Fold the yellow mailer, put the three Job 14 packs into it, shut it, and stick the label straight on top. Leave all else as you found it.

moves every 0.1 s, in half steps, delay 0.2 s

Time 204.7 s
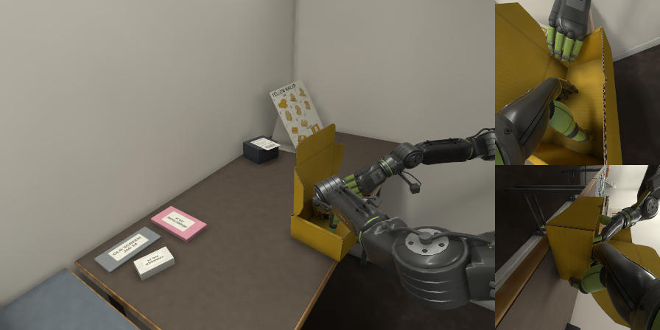C528 R578634457436562546441499420012t515534625i521562626m504561626r487560622l472563609e695600465 L558641425500600502475502403089t515506623i521405625m504398624r488408621l473407608e565580328

Rt500506499i500500499r500499499l501494500 Lt500481502i500509501m500506501r500501500l499498500
Rt500502499i500497499m500498499r500498499 Lt501467500i500516501m500510501l499497499
Rt501514495i499489498m500494498r501495498 Lt502457496i500522500m500513501l499498499
Rt503526488i499482494m500491496r501494498
Rt504533483i499479492m500489495r501493497 Lt502466493i500517498m500511499
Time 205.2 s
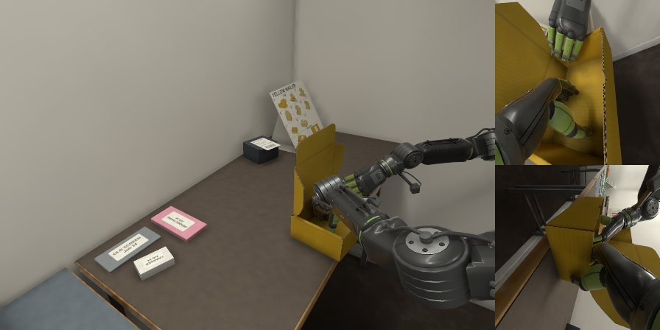C528 R578634457436562546441499419006t515539624i521560626m504560626r487558622l473555609e695600465 L558641424500600501475501403065t515491625i521414626m504407625r488410621l472408608e565580329

Ri499481492m500491496 Lt500495499i500508500
Rm500491496 L500514486t498533504i501489500m500498501l501502501
L501500484t498536505i501486500m500494501
L502500488i501486500l500501501
Lt500519500i500495500l499499500
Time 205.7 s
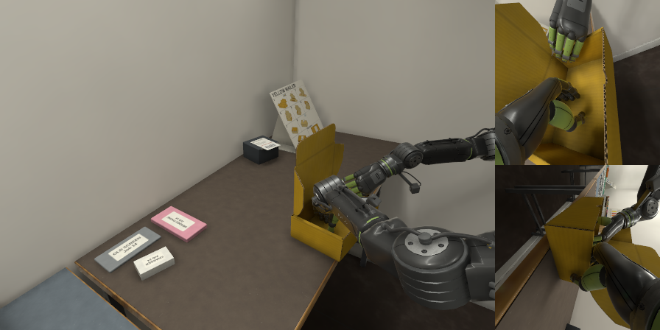C528 R578634457436562546441499419004t516540624i522559626m504558625r488558622l473555609e695600465 L558641424501600501475501403053t515481624i521413625m504413625r488410621l473410609e565580328

Lt500511499i500502500
R500498498 L500498498500500500500t500503500
Lt500498500m500498501
Lt500496500
Lt500497500
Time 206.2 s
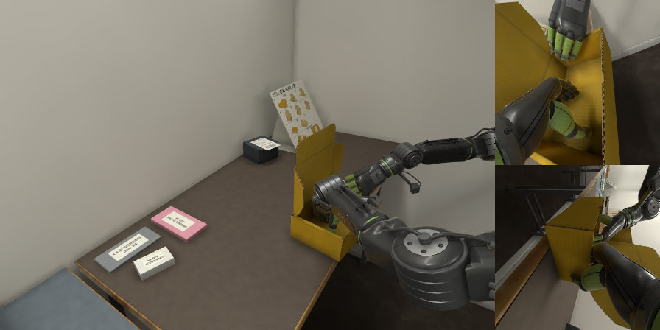C528 R578634457436562546441499419004t516540624i522559626m504558625r487557622l473555609e695600465 L558641424501600501475501403073t515499624i521410625m504411625r488410621l472409609e565580328

hold
L501498496500498500500
Ri498480491 L497494495500490502500
L493492495500484502500
L493490495500482500500
L494492497500482500500m500501499
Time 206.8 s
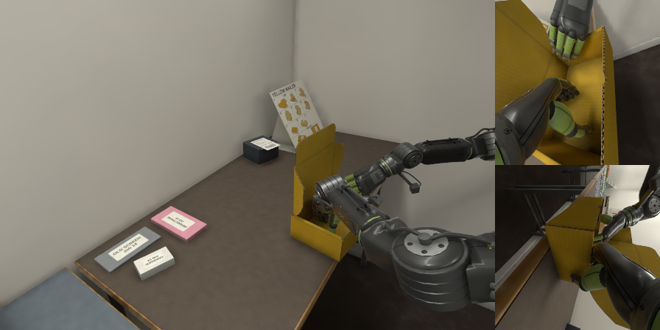C528 R577634457436562546441499419003t517540624i525558626m504558625r488557622l473555609e695600465 L557640423500600500483500401071t515496624i521410625m504410626r488410621l472409609e564579326

L492494499500482500500
L492494499500482500500m500501500
L492494497500482500500
R500500500 L490494498500484500500
R488500508500496500500t502532483i494480490 L485496503500488500500
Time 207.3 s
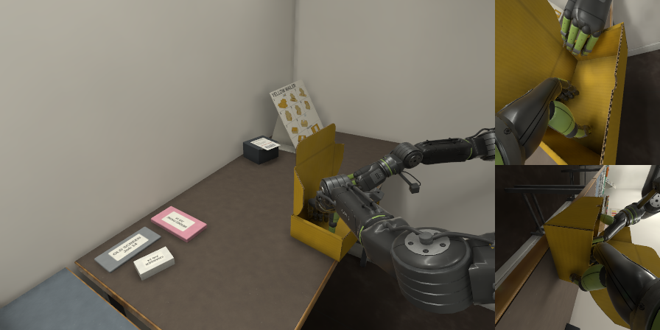C528 R577634457436562546441499420003t517539624i526558626m504558625r488557622l473555609e695600465 L555639423500600500499500400071t515496624i521410625m504411625r488410621l472409609e563578325

R477500514502494500500 L482498509500492500500
R471500517502494500500 L482498511500494500500
R471500515500494500500 L482498511500494502500
R473500516500494500500 L482498511502494502500
R475500516500492500500 L480498509502494500500
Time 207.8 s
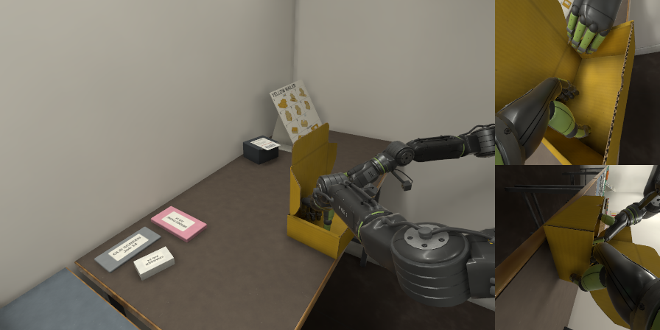C528 R571634461434561544444499417003t517539624i524558625m504558625r488557622l473554609e689597468 L550639426500600500508500400071t515496624i521410625m504411626r488410621l472409609e564577328

R473500516500492500500 L480498509500492500500
R473500516500494500500 L482498511500492500500e504492521
R473500514498494500500 L481496513500494500500
R478500512500494500500 L484496509500496502500
L491498503
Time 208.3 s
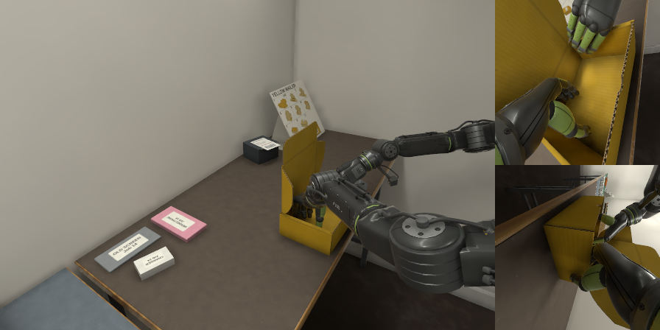C528 R564634465432562539449499414003t517539624i524558625m504558625r488557622l473554609e682595470 L545639429501600500514500401070t515496624i521410625m504411626r488410621l472409609e565576333

hold
hold
Ri495479490m501491496
hold
Rt500520492i496486495m501495498r500497499 L509496494500496500500
Rt499504499i496498500m500499500r500499500 L525496484500490500500
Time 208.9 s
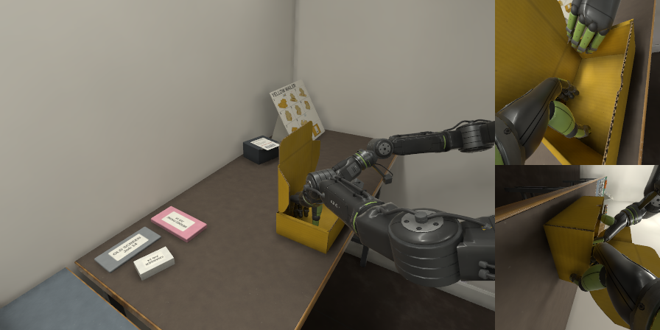C528 R562634466431561538451499413003t517539624i527557625m504557625r488557621l473554609e680595470 L543639430500600500515500401070t515496624i521410625m504411626r488410621l472409609e565576334

R502498498t499499500i499502500m499502500r500502500l500502500 L534504480502488500500
R502494498t500497500i500504500m499504500r500504500l500504500 L523520486
R503484496496500497500t500491499i500508499m500508499r500505499l500510500 L507526493500498498500
R509468494489500492500t499477499i500519499m500516500r500516500l500518500 L502516498
R514458490482500489500t499475500i498522500m500520501r500522500l500523500
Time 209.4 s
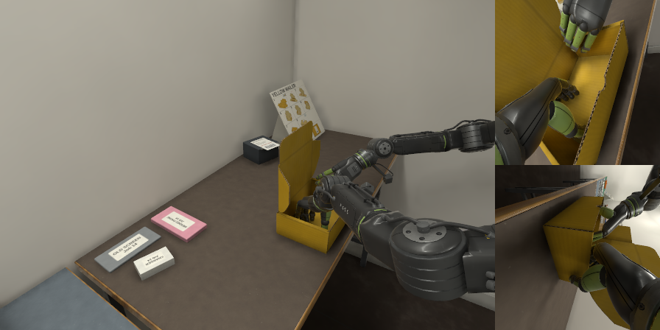C528 R563633466432562538451498413012t517535624i525562625m503561625r487560622l473559609e680594470 L548641427500600501522501402070t515497624i521410625m504412625r488410621l472409609e564577329

R514460490476500486500t499482500i497515500m500516500r500518500l500519500 Lm500497500
R512462492473502483500t499493500r500510500l500512499 Lt500498500m500497501
R512464492473502483500
R520468503472502485500i499500500 Lm500497501
R531476530471504491500 Lm500496501
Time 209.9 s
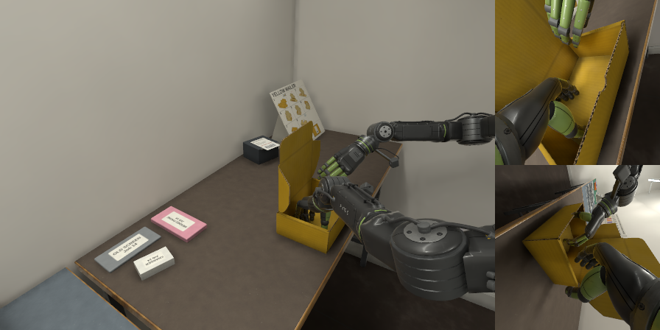C528 R567623464442578523449486415055t515512624i522582625m504582625r487582622l473584609e680589473 L548641427500600501522501402071t515497624i521410625m504412625r488410621l472409609e564577329

R542484552470508497500
R546488559468510498500 Lt501497500i499501500m500496501
R543488558468510498500 Lt501497501m501495502
R537488555470510499500
R523492555470510497500
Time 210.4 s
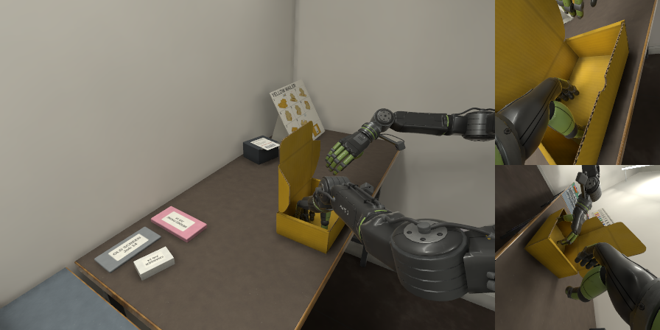C528 R578619476446584502442465426055t515512624i521582625m504582625r487582622l473584609e687587475 L548641427499600501522501402070t515497624i521410625m504412625r488410621l472409609e564577329

R498496557468510496500 Lm500494501
R474498556472508499500 Li501500500
R454498555480506498500 Lt500497500m500494501
R446496551486506498500
R448494542 Lm500493501
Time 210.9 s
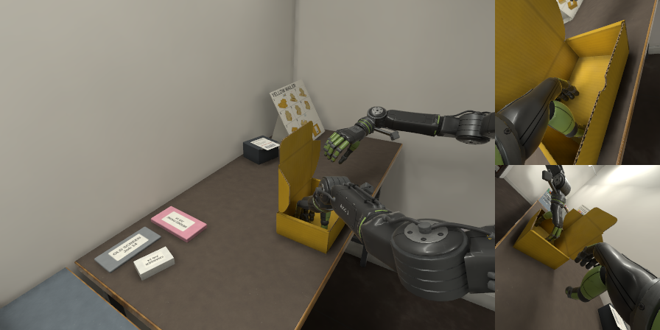C528 R574618493447583483436447444055t515512624i521582625m504582625r487582622l473584609e675588473 L548641427499600501522501402070t515496625i521411625m504412625r488410621l472409609e564577329

R453494534
R455492523
R454490484 Lm500492501
R461488446e509516497
R494494444500500500500e550528505
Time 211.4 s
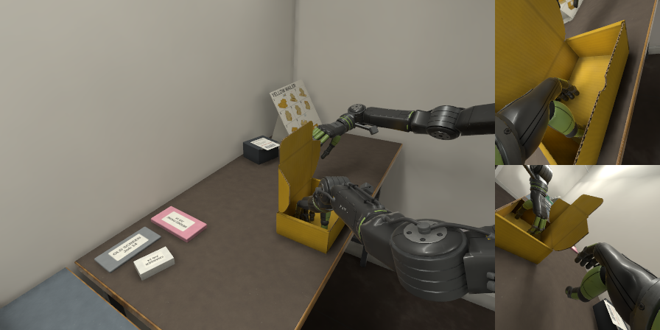C528 R562616497447583482436447445055t515512624i521582625m504582625r487582622l473584609e653582470 L548641427500600501522501402070t515496625i521411625m504412625r488410621l472409609e564577329

R532498459496502499500
R547502466494502499500 Lm499492501
R545504463494502499500
R538508458490502498500 Lm499491501
R530508455488502498500 Lt501497499
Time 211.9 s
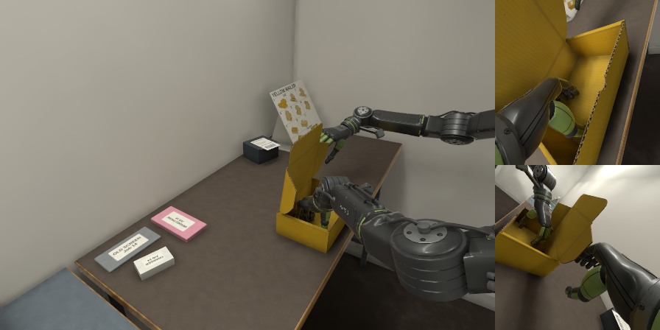C528 R568616485448583480434446447055t515512624i521582625m504582625r487582622l473584609e671589472 L548641427499600501522501402070t515496625i521411625m504412625r488410621l472409609e564577329

R519504451486504498500
R506502444484504497500
R489496445485506495500
R474490449487508496500i501502501
R464490453486510498500e486502498 Lt500498501m500492502
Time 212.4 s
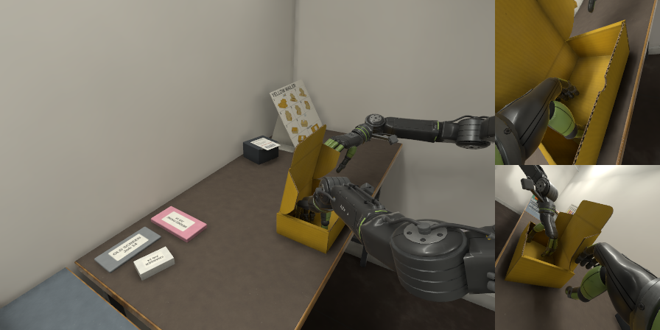C528 R571617472449582472430442458054t515512624i520580625m504582625r487582622l473584609e680592472 L548641427499600501522502402069t515494623i521411625m504410625r488410621l472409609e564578329

R464490461488508498500i501503501 Lt500499501m500493502
R497492485494504499500m501502501
R530494511498502500500i500499499m501503501 Lt500500501
R550494527m501503501
R550494527 Lt500501500
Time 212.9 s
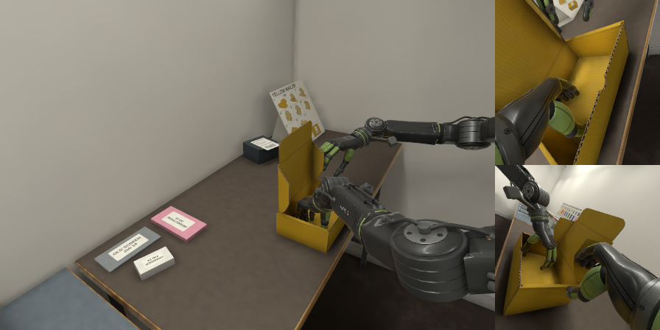C528 R569615466449580468426440468055t515512624i521582626m504581625r487582622l473584609e682592472 L548641427500600502522502402069t516494624i521411625m504409626r488410621l472409609e564577329

R530496515i500501500m500500499 Lm501495500
Rm500499500 Lt499502500
hold
Lt499502500
R501492496 Lt499503500m500497501
